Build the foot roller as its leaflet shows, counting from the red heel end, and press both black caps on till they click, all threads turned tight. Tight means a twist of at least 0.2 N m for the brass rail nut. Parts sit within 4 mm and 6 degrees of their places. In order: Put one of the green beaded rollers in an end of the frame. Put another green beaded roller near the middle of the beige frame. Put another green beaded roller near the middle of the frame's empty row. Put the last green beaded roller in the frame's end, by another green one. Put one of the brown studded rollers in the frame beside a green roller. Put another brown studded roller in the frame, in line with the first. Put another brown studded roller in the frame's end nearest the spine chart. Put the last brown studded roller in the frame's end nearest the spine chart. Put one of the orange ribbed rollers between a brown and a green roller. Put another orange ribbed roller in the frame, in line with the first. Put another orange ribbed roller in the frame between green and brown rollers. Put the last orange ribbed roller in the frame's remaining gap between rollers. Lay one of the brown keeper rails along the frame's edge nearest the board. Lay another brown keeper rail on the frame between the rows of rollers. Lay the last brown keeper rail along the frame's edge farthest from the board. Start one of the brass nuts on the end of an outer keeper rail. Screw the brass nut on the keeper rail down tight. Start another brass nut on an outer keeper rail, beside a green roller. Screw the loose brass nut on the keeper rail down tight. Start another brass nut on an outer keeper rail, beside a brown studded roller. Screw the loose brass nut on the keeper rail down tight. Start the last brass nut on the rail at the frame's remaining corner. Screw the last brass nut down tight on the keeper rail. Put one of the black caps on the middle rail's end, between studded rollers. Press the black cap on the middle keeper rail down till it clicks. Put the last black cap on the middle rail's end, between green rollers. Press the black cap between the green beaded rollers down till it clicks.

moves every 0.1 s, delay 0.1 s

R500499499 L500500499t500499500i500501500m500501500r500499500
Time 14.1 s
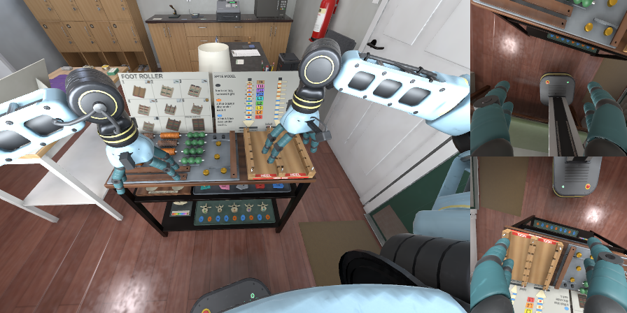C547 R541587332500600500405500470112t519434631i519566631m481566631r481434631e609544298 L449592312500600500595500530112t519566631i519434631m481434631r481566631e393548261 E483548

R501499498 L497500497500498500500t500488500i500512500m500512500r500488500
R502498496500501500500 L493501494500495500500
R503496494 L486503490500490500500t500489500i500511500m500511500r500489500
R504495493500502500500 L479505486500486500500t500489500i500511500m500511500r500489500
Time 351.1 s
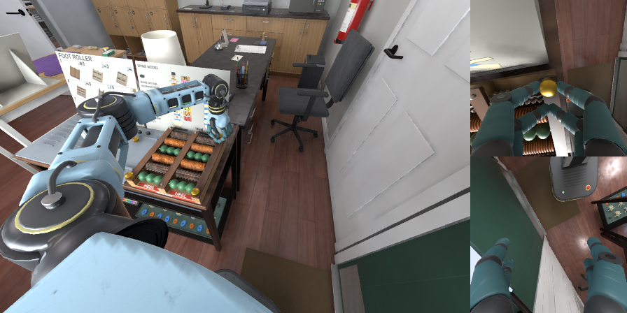C548 R603576245500600500426500567112t519434631i519566631m481566631r481434631e618549175 L487624382501600500590499456018t519517630i519482631m481495626r481506627e430563330 E533549

L495498500500528500500
L493498502500546500500
L493498504500559500500
L493498507501568500500
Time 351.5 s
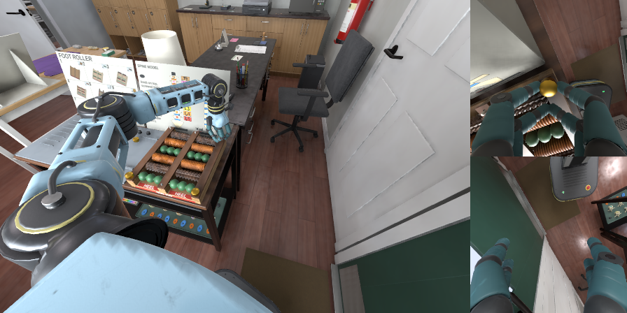C548 R603576245500600500426500567112t519434631i519566631m481566631r481434631e618549176 L486624383501600499563499422018t519517630i519482631m481495626r481506627e431563330 E533549

L495498508501570500500
L497498507501561500500
L498498506500548500500
L499498504500532500500i501531483
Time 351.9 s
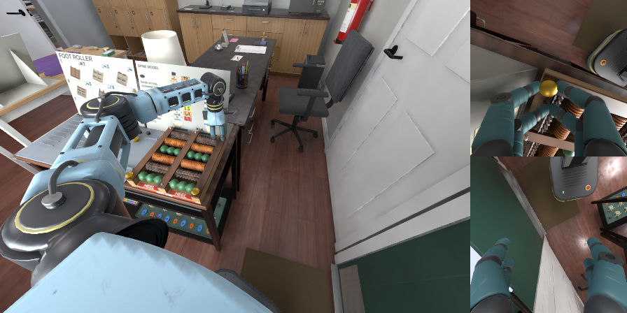C548 R603576245500600500426500567112t519434631i519566631m481566631r481434631e618549176 L485624386500600499497499400019t519517630i519482631m481495626r481506627e432563331 E533549

L499498502500519500500i501531483
L499498500501510500500i501531483e501496501
Li502531483
Li502531483
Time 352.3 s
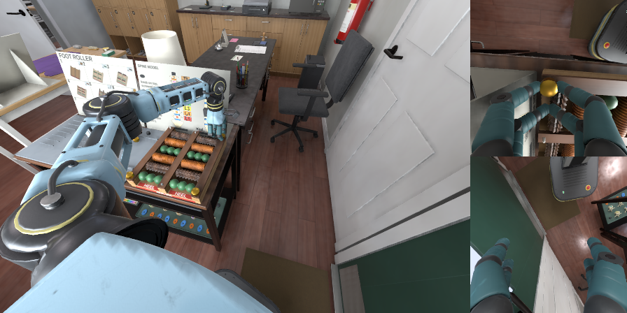C548 R603575246500600500426500567112t519434631i519566631m481566631r481434631e618549176 L485623387500600500480500402019t519517630i519482631m481495626r481506627e433562331 E533549

Li502531483
Li502531483
Li502531483
Lt499489496i501517493m500509495r500491495
Lt499500500i500499500m500499500r500499500
Lt500502500i500498500m500498500r500502500
L499498499t500504500i500496500m500496500r500504500
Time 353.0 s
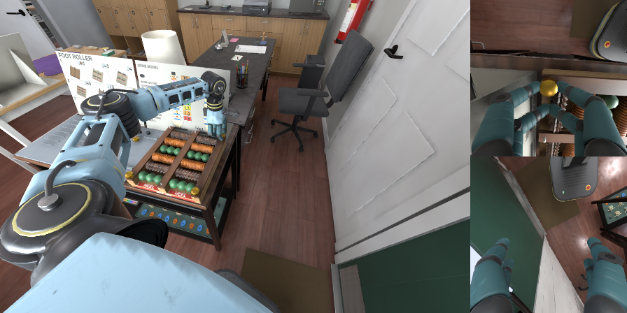C548 R603575246500600500426500567112t519434631i519566631m481566631r481434631e619549176 L485623387500600500480500402022t519518631i519480631m481494627r481507627e432562331 E533549

L500498499500500500500t500506500i500495500m500490502r500510502
Lt500507500i500495500m500487503r500512503
L500494499t500503500i500498500m500487503r500512503
L499486499m500491502r500509502
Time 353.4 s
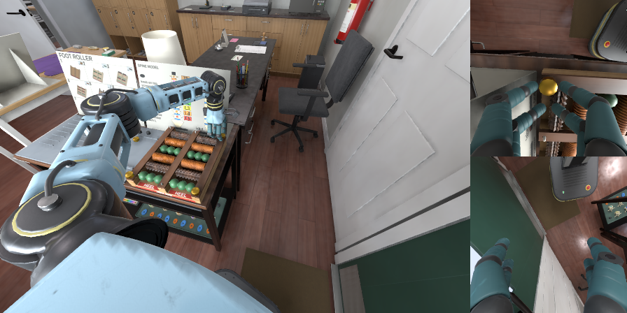C548 R603575246500600500426500567112t519434631i519566631m481566631r481434631e619549176 L485623387500600500480500402034t519525631i519475631m481484629r481516629e433561331 E533549

L497477493m500494502
L495471481
L492471472t499499501r500502501
L491475467
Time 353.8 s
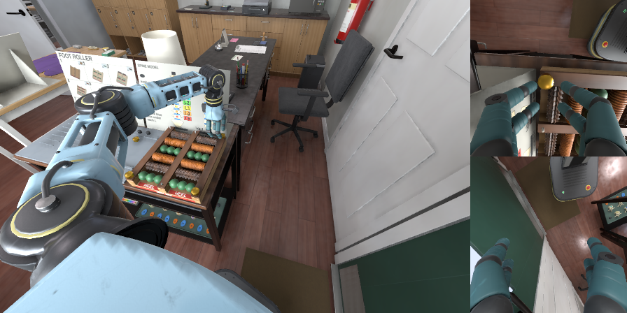C548 R603575246500600500426500567112t519434631i519566631m481566631r481434631e619549176 L484615384500600500480500402033t519525631i519475631m481477631r481523630e428559329 E533549

L491482470m500499500
L494489478
L496493486
L498496492
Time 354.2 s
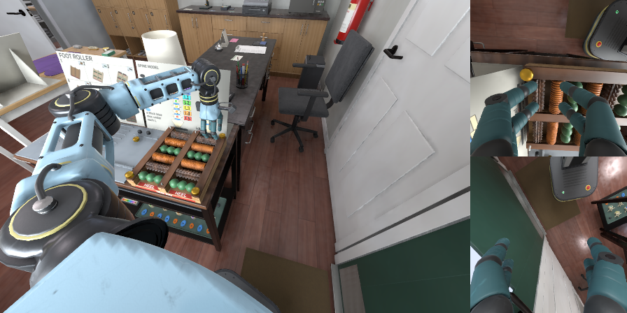C548 R603575246500600500426500567112t519434631i519566631m481566631r481434631e619549177 L482609375500600501480501402033t518524632i519475631m481476631r481524631e422558327 E533549

hold
L499499498499501500500
hold
hold
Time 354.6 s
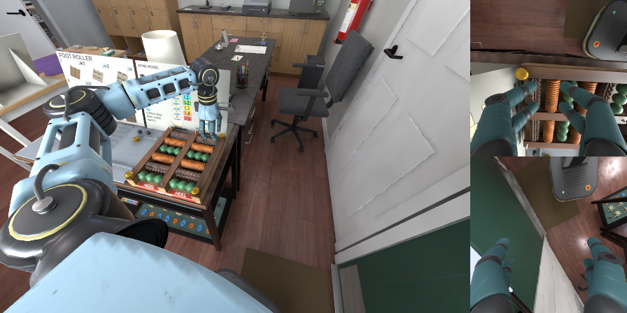C548 R603575246500600500426500567112t519434631i519566631m481566631r481434631e619549176 L481609374500600500479500402033t518524632i519475631m481476631r481524631e421558326 E533549

hold
hold
B499505499
B496513498
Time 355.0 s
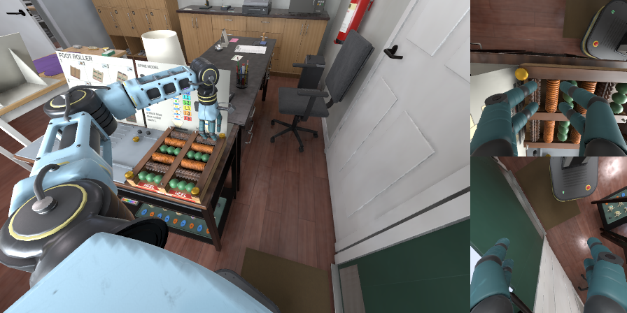C548 R603575246500600500426500567112t519434631i519566631m481566631r481434631e618549177 L481609374500600499479499402033t518524632i519475631m481476631r481524631e421558327 E533549

B493523497
B491532495
B489540494
B487546493
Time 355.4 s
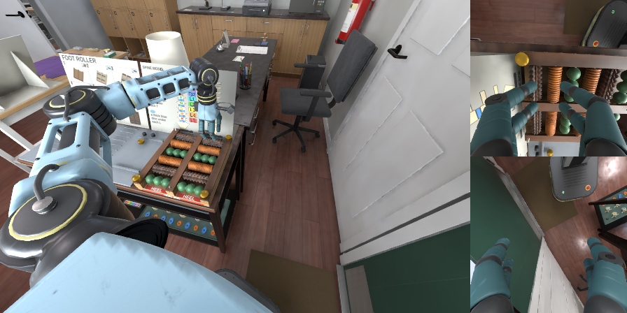C548 R602575246500600500426500567112t519434631i519566631m481566631r481434631e621549176 L481609374500600499479499402033t518524632i519475631m481476631r481524631e423558325 E533549

B485553492
B484558491
B483562490
B482564490
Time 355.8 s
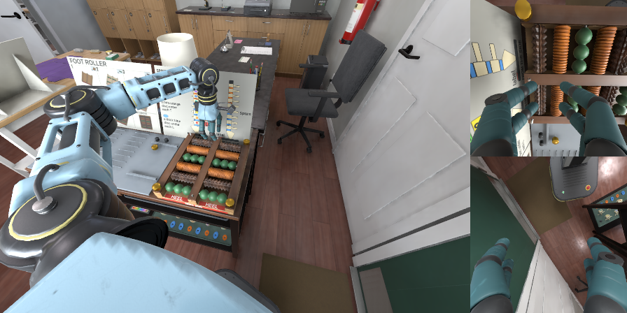C548 R603575246500600500426500567112t519434631i519566631m481566631r481434631e618549177 L481609374500600499479499402033t518524632i519475631m481476631r481524631e421558326 E533549

B482565490
B482565490
B482563490
B483560491
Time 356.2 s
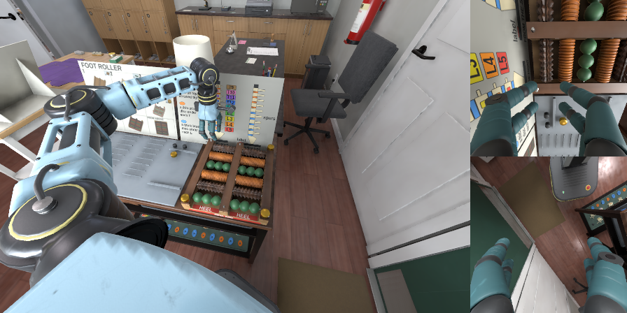C548 R603575246500600500426500567112t519434631i519566631m481566631r481434631e619549176 L481609374500600499479499402033t518524632i519475631m481476631r481524631e422558326 E533549

B485555492
B486549492
B488543493
B490536495
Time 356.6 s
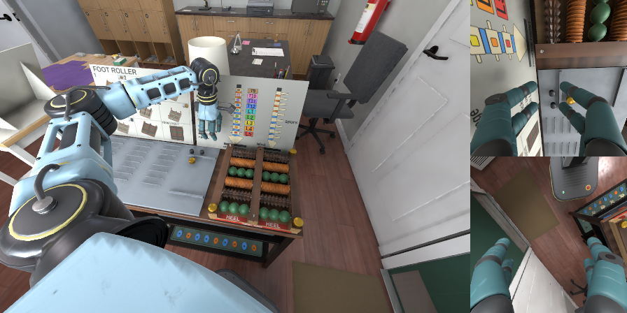C548 R603575246500600500426500567112t519434631i519566631m481566631r481434631e619549176 L482609374500600499479499402033t518524632i519475631m481476631r481524631e422558326 E533549

B492527496
B495518497
B498508499
L502499498
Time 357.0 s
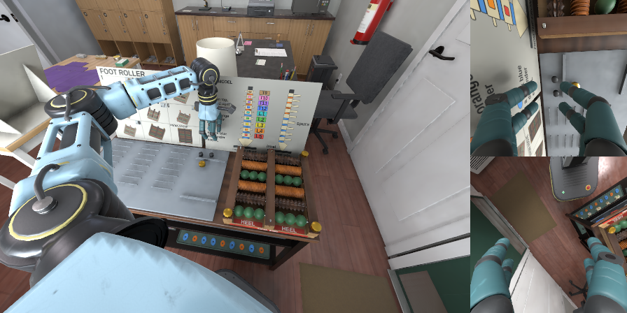C548 R603575246500600500426500567112t519434631i519566631m481566631r481434631e620549176 L482609374500600499479499402033t518524632i519475631m481476631r481524631e423558326 E533549

hold
hold
hold
hold
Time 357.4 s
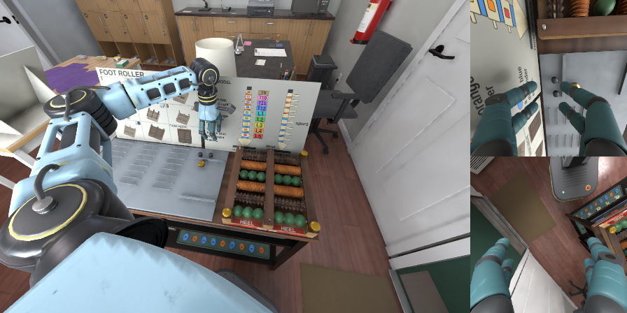C548 R603575246500600500426500567112t519434631i519566631m481566631r481434631e619549177 L481609374500600499479499402033t518524632i519475631m481476631r481524631e421558326 E533549

hold
hold
L498500496500491500500t500502500i500499500m500498500r500502500
L496501492500481500500
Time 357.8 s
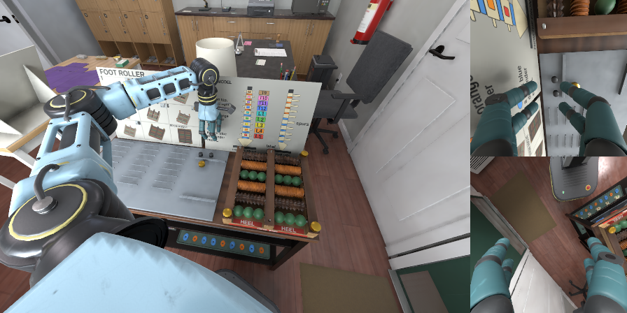C548 R603575246500600500426500567112t519434631i519566631m481566631r481434631e619549176 L481609373500600499484499401034t518525632i519475631m481475631r481525631e421558326 E533549

L493503486500465500500
L491505482500453500500i500499500
L489506479500444500500
L488506478500441500500
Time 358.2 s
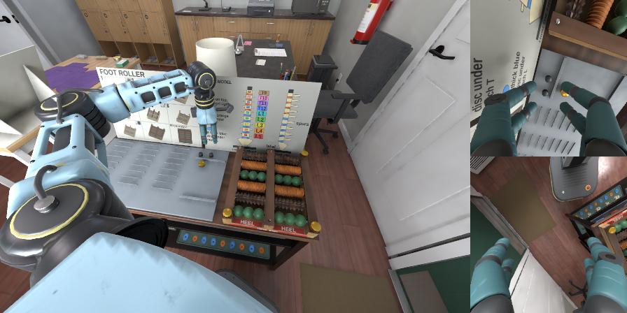C548 R603575246500600500426500567112t519434631i519566631m481566631r481434631e619549176 L479611368500600500529500404036t518526632i519474631m481474631r481526631e417558323 E533549

L488506477500439500500
L489506478500438500500
L490507480500438500500
L491508482500438500500
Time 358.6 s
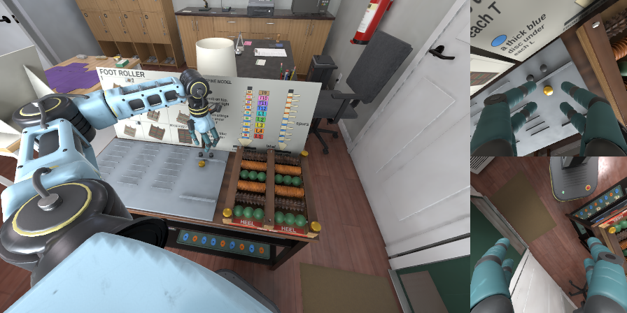C548 R603575246500600500426500567112t519434631i519566631m481566631r481434631e619549177 L475613361501600500585500447036t518526632i519474631m481474631r481526631e411558319 E533549

L492509484499438500500
L493511485499442500500
L492521485500459500500
L491530484500478500500
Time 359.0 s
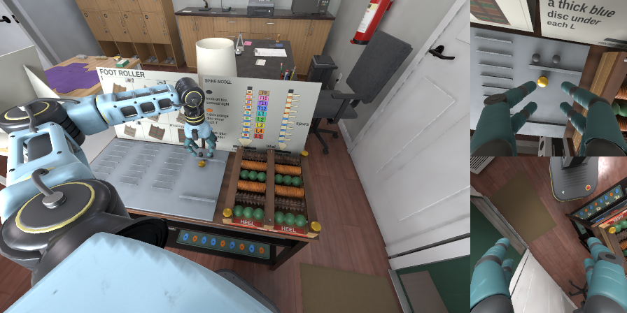C548 R603575246500600500426500567112t519434631i519566631m481566631r481434631e619549177 L472617356501600500599499510036t518526632i519474631m481474631r481526631e407558315 E533549

L493530488
L496523492
L498514497
L500507498500500500500
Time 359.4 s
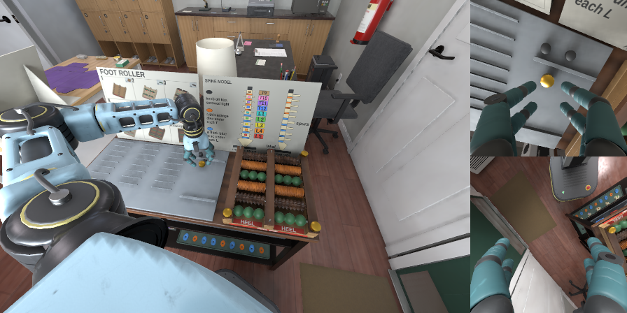C548 R603575246500600500426500567112t519434631i519566631m481566631r481434631e619549177 L471626353501600500598499517036t518526632i519474631m481474631r481526631e406559314 E533549

hold
hold
hold
L500509497
L500517495
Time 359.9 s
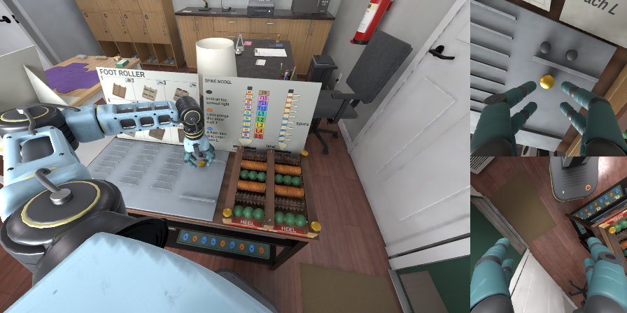C548 R603575246500600500426500567112t519434631i519566631m481566631r481434631e619549177 L471627353501600500598499517036t518526632i519474631m481474631r481526631e406559314 E533549

L500520495
L499517496
L499511498
L499506499
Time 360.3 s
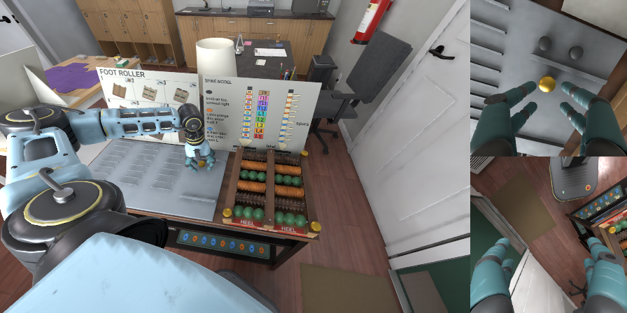C548 R603575246500600500426500567112t519434631i519566631m481566631r481434631e619549177 L471633352500600500599500517036t518526632i519474631m481474631r481526631e407560314 E533549

hold
hold
hold
Lt500493500i500506500m500506500r500494500
Lt500497500i500502500m500502500r500498500
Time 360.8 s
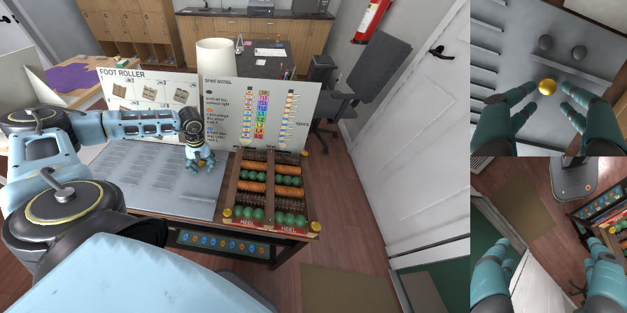C548 R603575246500600500426500567112t519434631i519566631m481566631r481434631e619549177 L471634352501600500599499517034t518525632i519475631m481475631r481525631e407560314 E533549

Lt500494498i500507498m500507498r500492498
Lt500494500i500505500m500505500r500495500
Lt500495500
Lt500501501i500498501m500503501r500497501
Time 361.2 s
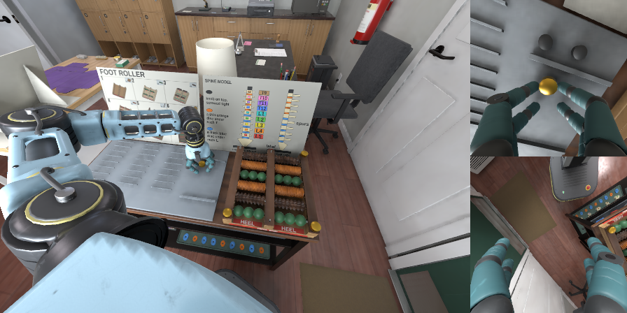C548 R603575246500600500426500567112t519434631i519566631m481566631r481434631e619549177 L471634352501600500599499517024t518519631i519479631m481480630r481519631e407560314 E533549

L500500499m500504500r500496500
Lt500497499i500502499m500501500r500499500
Lt500493498i500508498m500505498r500495498
Lt500490497i500513496m500509497r500491496
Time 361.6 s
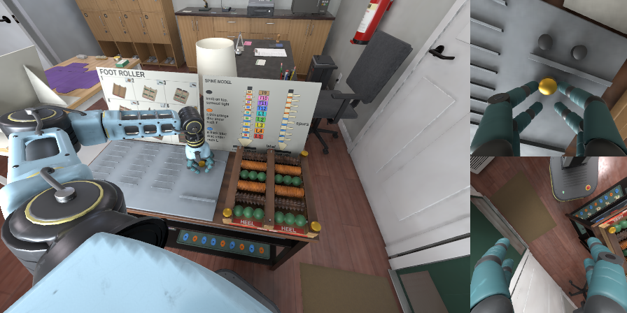C548 R603575246500600500426500567112t519434631i519566631m481566631r481434631e619549177 L471635352501600500599499517024t518519631i519478631m481483631r481517631e407560314 E533549

L500497499t500490497i500515496m500511496r500489496
L500489499i500514495m500508497
L500477500i500515495
L505462502
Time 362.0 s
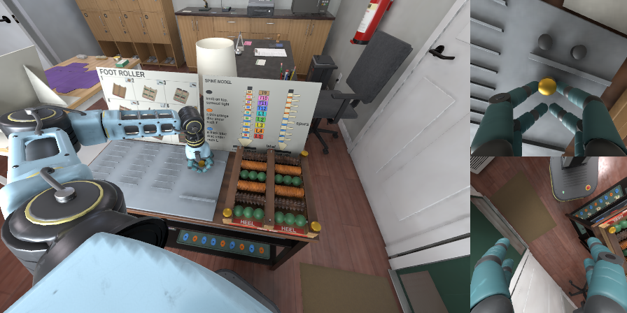C548 R603575246500600500426500567112t519434631i519566631m481566631r481434631e619549177 L471632352501600500598499517020t518517631i519480631m481493627r481507627e406560314 E533549

L510452503500498500500
L517456505500491500500
L522468508500483500500e516497517
L527481510500474501500e521499521
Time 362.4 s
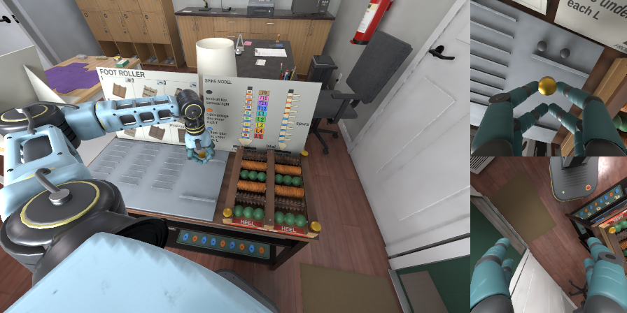C548 R603575246500600500426500567112t519434631i519566631m481566631r481434631e619549177 L475619354501600501597499523020t518517631i519480631m481493627r481507627e409559316 E533549

L529489511500469500500
L533494512500466500500
L537497513500465500500
L540499514500465500500
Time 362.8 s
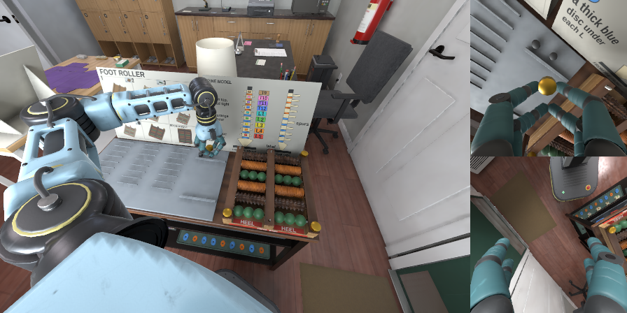C548 R603575246500600500426500567112t519434631i519566631m481566631r481434631e619549177 L485615358500600500583500556020t518517631i519480631m481493627r481507627e418559324 E533549

L541499515501465500500
L541499515501464500500
L541499515501464500500
L541500514501465500500
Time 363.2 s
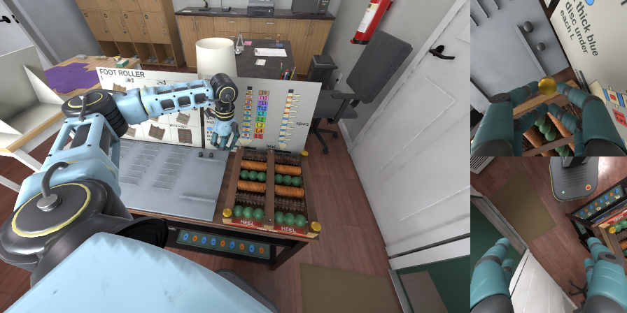C548 R603575246500600500426500567112t519434631i519566631m481566631r481434631e619549176 L499615363500600500553500585020t518517631i519480631m481493627r481507627e431561331 E533549

L540500514501466500500
L535500512501470500500e536498509
L529500510501474499500
L520499507501482499500
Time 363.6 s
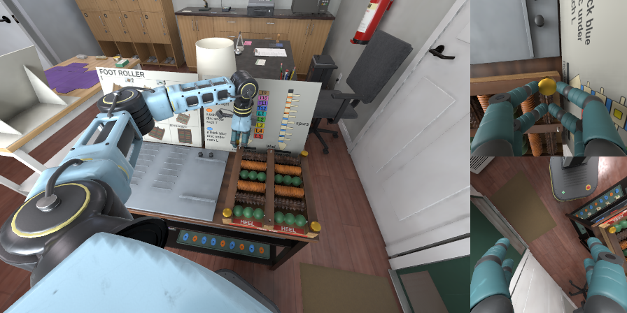C548 R603575246500600500426500567112t519434631i519566631m481566631r481434631e618549176 L512615368499600499518501598020t518517631i519480631m481493627r481507627e444561335 E533549

L513499505501488500500
L507499503501493500500
hold
hold
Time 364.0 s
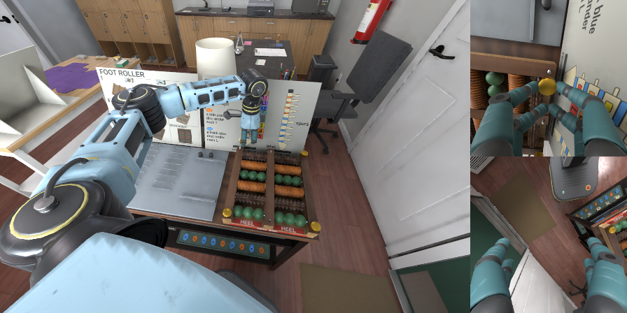C548 R603575246500600500426500567112t519434631i519566631m481566631r481434631e618549176 L517615370500600500503500600020t518517631i519480631m481493627r481507627e448560335 E533549

hold
hold
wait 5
L495505500
L492510500
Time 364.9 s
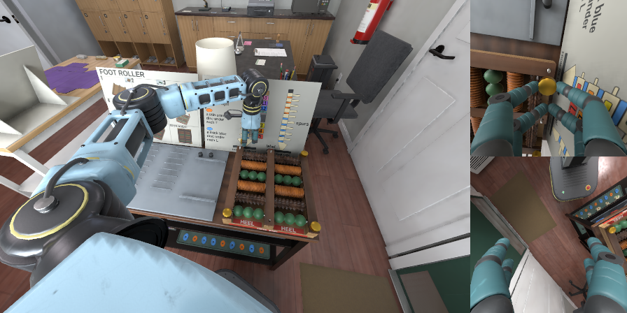C548 R603575246500600500426500567112t519434631i519566631m481566631r481434631e618549176 L516615370500600500503500600020t518517631i519480631m481493627r481507627e448561335 E533549

L490511501
L491509501
L494507500
L497506499
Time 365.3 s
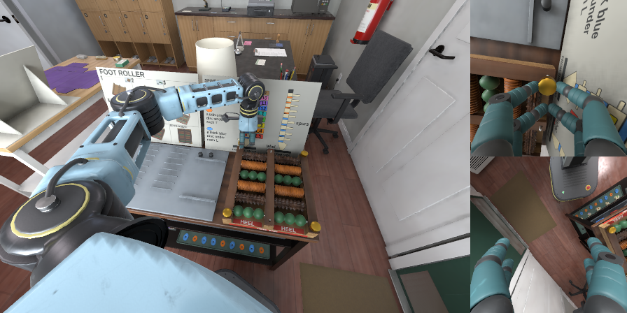C548 R603575246500600500426500567112t519434631i519566631m481566631r481434631e619549176 L514619370500600500503500600020t518517631i519480631m481493627r481507627e446562335 E533549

L499506499
L499506499
L499507499
L499507499
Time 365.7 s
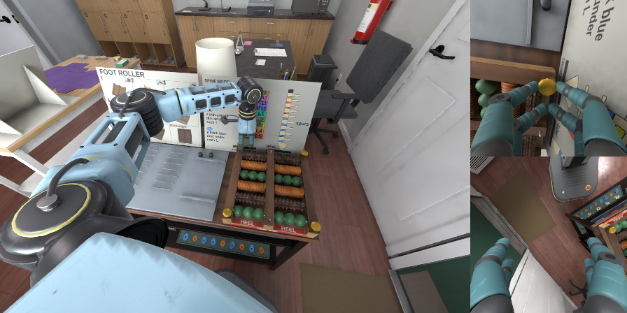C548 R603575246500600500426500567112t519434631i519566631m481566631r481434631e618549176 L514621370500600500503500600020t518517631i519480631m481493627r481507627e446563335 E533549

hold
L500502499
L500501499
hold
hold
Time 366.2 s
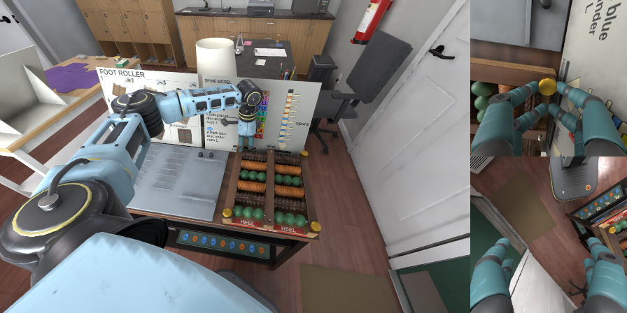C548 R603575246500600500426500567112t519434631i519566631m481566631r481434631e619549177 L514623370500600500503500600020t518517631i519480631m481493627r481507627e446563335 E533549

hold
L500501499500502500500
L500501497500513500500
L499501494500527499500
L498501491500545499500
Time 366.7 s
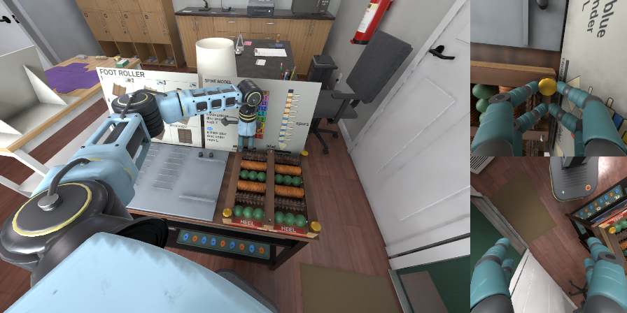C548 R603575246500600500426500567112t519434631i519566631m481566631r481434631e619549177 L514623370500600501515500599020t518517631i519480631m481493627r481507627e446563335 E533549

L496501489500560499500
L493501489500569500500
L491501490499572500500
L489501491499573500500
